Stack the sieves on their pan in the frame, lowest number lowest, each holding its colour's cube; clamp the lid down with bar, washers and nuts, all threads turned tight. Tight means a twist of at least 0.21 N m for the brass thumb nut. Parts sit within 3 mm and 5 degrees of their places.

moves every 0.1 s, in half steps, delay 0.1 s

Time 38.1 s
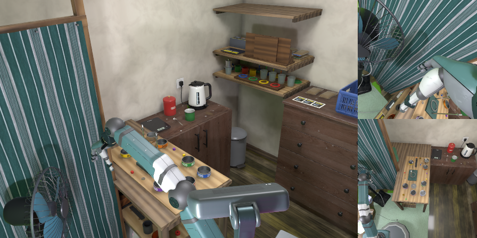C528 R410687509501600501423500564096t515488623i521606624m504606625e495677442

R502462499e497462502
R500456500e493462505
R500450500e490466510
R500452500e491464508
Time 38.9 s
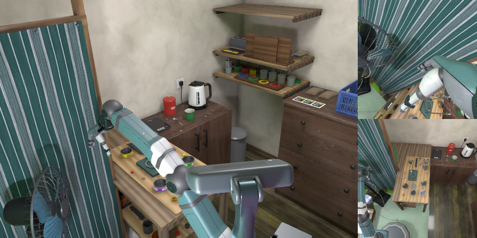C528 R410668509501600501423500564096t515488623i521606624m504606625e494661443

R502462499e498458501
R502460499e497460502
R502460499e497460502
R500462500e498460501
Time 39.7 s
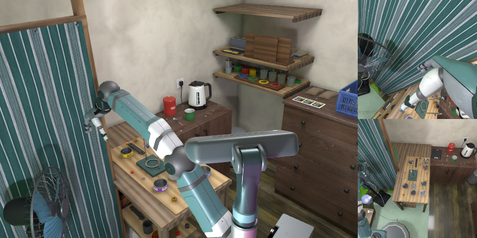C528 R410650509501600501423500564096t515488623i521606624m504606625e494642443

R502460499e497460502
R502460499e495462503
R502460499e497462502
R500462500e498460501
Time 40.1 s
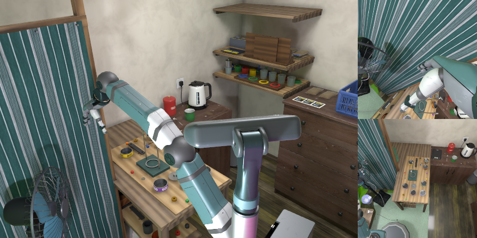C528 R410642509501600501423500564096t515488623i521606624m504606625e494634443

R500464500e498458501
R502458499e497460502
R502458499e497462502
R502460499e497460502
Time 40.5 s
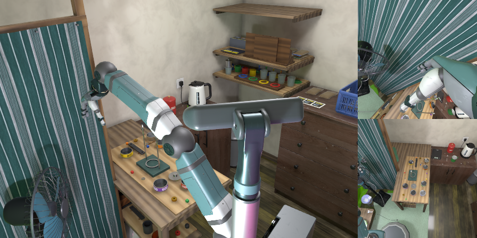C528 R410633509501600501423500564096t515488623i521606624m504606625e494625443

R500462500e498460501
R500460500e497458502
R502460499e498458501
R502462499e498458501
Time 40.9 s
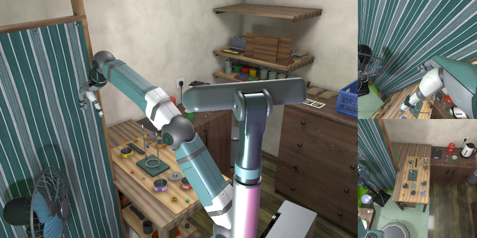C528 R410624509501600501423500564096t515488623i521606624m504606625e494615443

R502462499e500458500
R502466499e502456499
R502474499e505456497
R502484499e502470499
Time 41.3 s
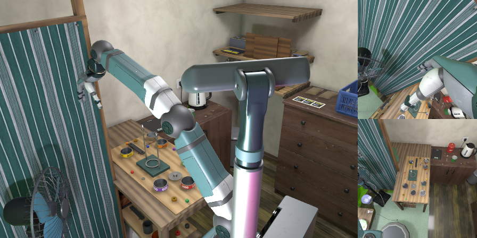C528 R410615509501600501423500564096t515488623i521606624m504606625e495606443

R500492500e498488501
hold
hold
hold
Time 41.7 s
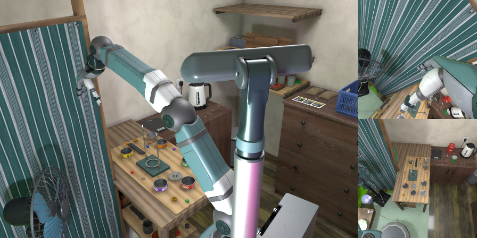C528 R410613509501600501423500564096t515488623i521606624m504606625e495601442

hold
R510520490
R522542483
R537560472
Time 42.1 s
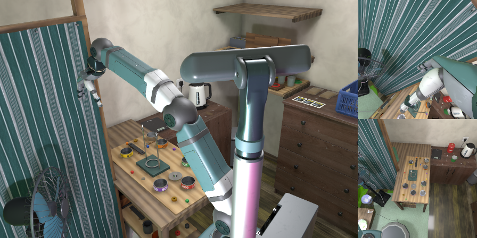C528 R411615508501600500423500564096t515488623i521606624m504606625e497600441

R545576467
R547586466
R546588464
R547586463
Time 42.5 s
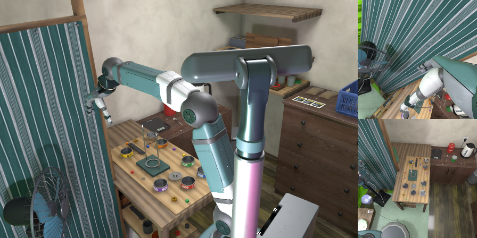C528 R420631502500600501423500564096t515488623i521606624m504606625e510592430

R548586464500502500500
R547586466
R547588466
R546586464499502498500
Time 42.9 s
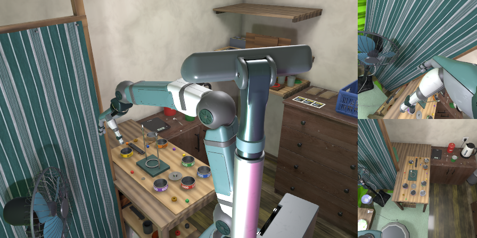C528 R429646495500600501423499564096t515488623i521606624m504606625e520588421

R546586464
R547586466
R547588466
R545588467499502498500
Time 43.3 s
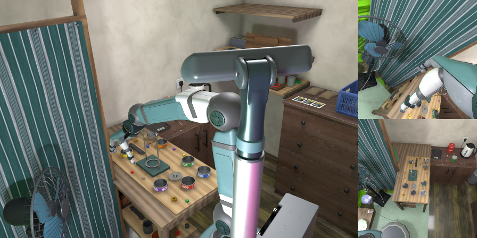C528 R439667486500600501424500565096t515488623i521606624m504606625e527587416

R542586466
R539582468500502500500
R535576473
R525562483
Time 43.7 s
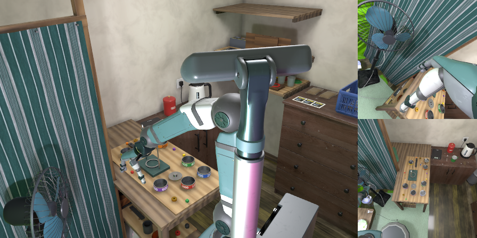C528 R447682480500600500424500565096t515488623i521606624m504606625e529587414

R513546491
R505526497
hold
hold
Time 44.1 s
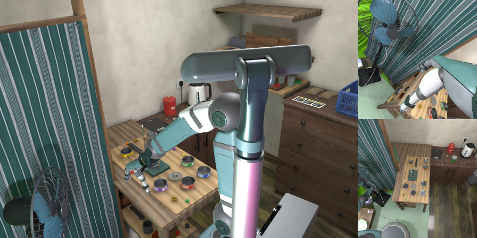C528 R451692478500600500425500566096t515488623i521606624m504606625e528587415

hold
hold
B500500497
B500500491
B500500483
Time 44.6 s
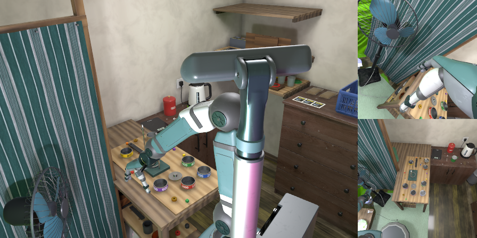C528 R451692478500600500425500566096t515488623i521606624m504606625e528587415

B500500475
B500500468
B500500462
B500500456
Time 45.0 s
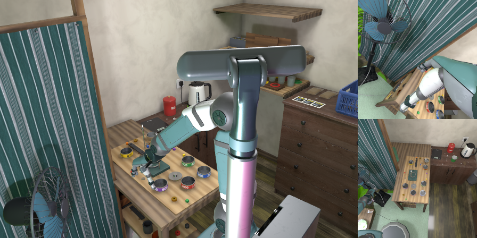C528 R457692485500600500430500571096t515488623i521606624m504606625e529587416

R501502502 B500500450
B500500445
B500500439
B500500434
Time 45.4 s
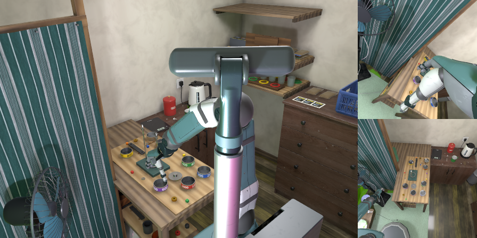C528 R470692497500600500442500581096t515488623i521606624m504606625e531587418

B500500429
B500500426
B500500422
B500500419
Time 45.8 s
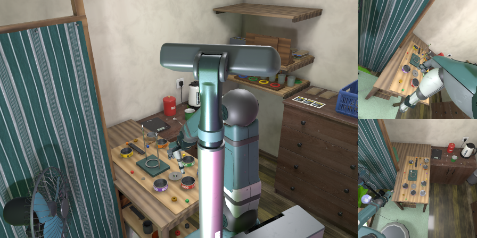C528 R489692509500600500457500590096t515488623i521606624m504606625e534587420

R503502501500502500500 B500500416
B500500414
B500500413
R500502500500500500500 B500500412
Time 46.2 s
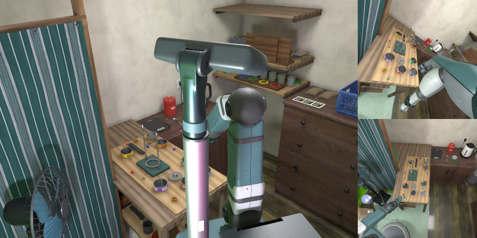C528 R520692520500600500484500599096t515488623i521606624m504606625e539587422

B500500411
B500500412
B500500413
B500500414
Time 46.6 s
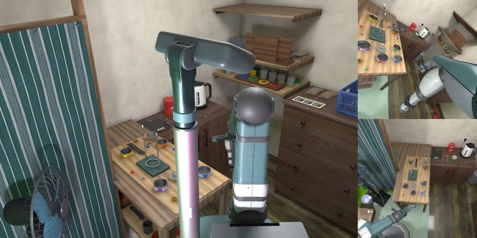C528 R551692522500600500510500600096t515488623i521606624m504606625e544587422

B500500417
B500500420
B500500423
B500500425
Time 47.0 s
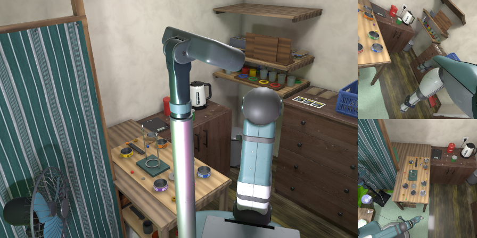C528 R579692517500600500533500594096t515488623i521606624m504606625e549587422

B500500429
B500500435
B500500441
B500500446
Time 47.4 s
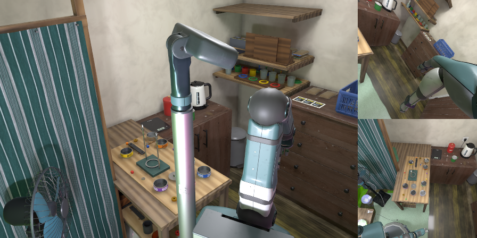C528 R601692507500600500551500586096t515488623i521606624m504606625e553587420

R500502500 B500500452
B500500458
B500500464
B500500471
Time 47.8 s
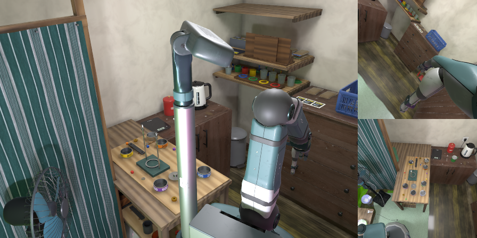C528 R615692498500600500563500578096t515488623i521606624m504606625e556587419

R498502501 B500500478
B500500485
B500500492
hold
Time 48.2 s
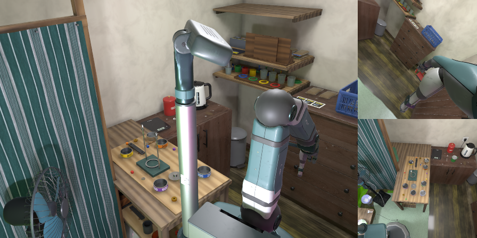C528 R620691494500600500567500574096t515488623i521606624m504606625e557587418

hold
hold
B502500500
B507500500
B514500500
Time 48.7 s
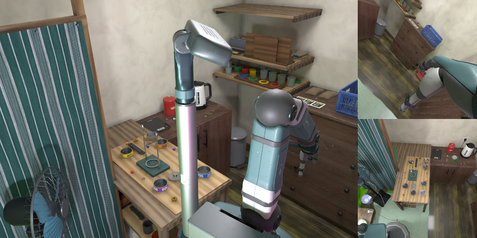C528 R620691494500600500567500574096t515488623i521606624m504606625e557587418

B522500500
B530500500
B537500500
B544500501
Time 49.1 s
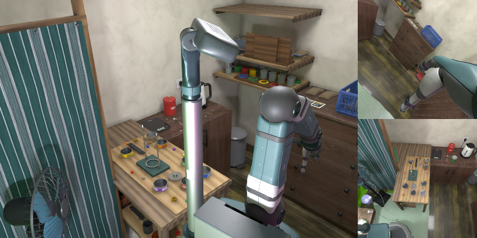C528 R626691500500600500567500574096t515488623i521606624m504606625e562587424

B550500501
B556500501
B561500500
B565500500
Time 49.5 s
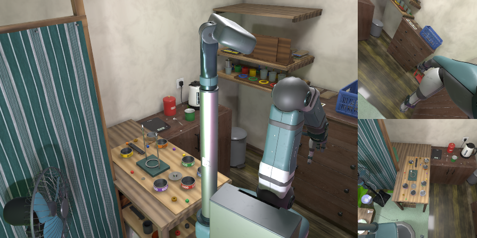C528 R637691514500600500567500574096t515488623i521606624m504606625e575587440

B568500501
B571500501
B574500501
B574500501
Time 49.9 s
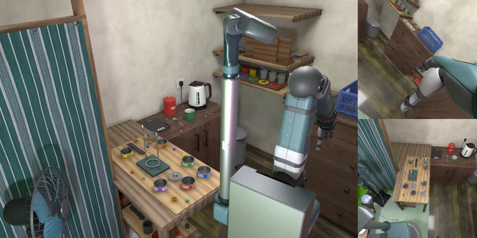C528 R654691535500600500567500574096t515488623i521606624m504606625e593587462

B574500501
B574500501
B573500500
B571500500
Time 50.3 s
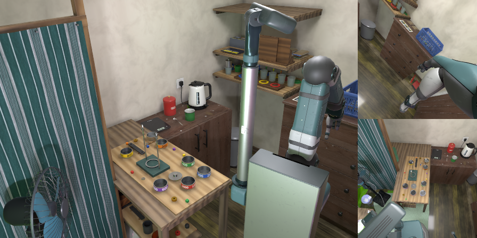C528 R676691562500600500567500575096t515488623i521606624m504606625e613587486

B568500501
B564500501
B560500501
B554500500
